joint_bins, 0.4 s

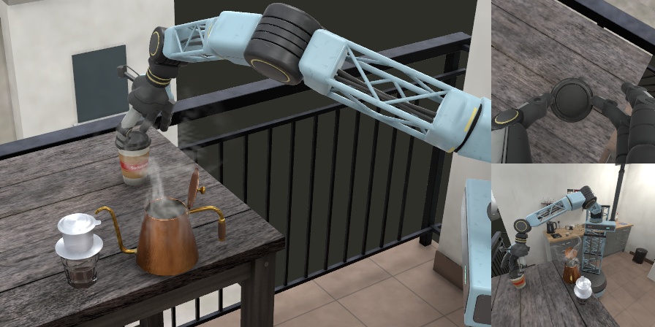R joints 3 69 -49 63 68 48 46, 951 -402 1136, 40 -12 -91, -28 -96 0, 69, tips 0 -49 176, 30 94 176, 0 43 178, -30 95 176. Torso joints 739. Camera 317 1315 2062, 18 -86 -49, -98 -21 2

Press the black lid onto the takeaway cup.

128 131 127 127 131 128 127 91 128 128 128 128 128 128 128 128 128 128 128 128 127
